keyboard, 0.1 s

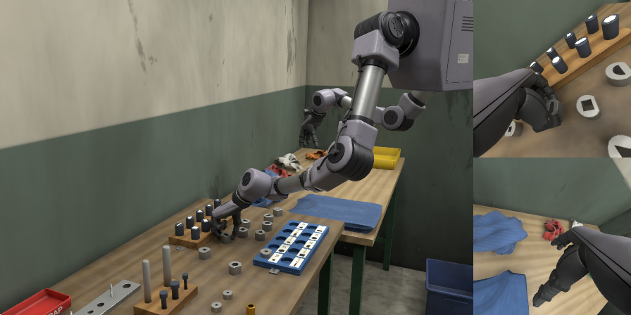R 322 379 1786, 8 99 -10, -37 12 92, 96, tips 15 -12 123, 26 105 124, 5 106 125, -16 106 122, -40 102 103. L -34 562 1234, 0 100 0, 91 0 -41, 29, tips 15 -24 124, 22 -67 125, 5 -69 125, -11 -40 62, -27 -38 56. Base. Camera 585, 0 24 97, 100 0 0

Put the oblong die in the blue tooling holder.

L> x15 ring 0 0 -1 little 0 0 -1
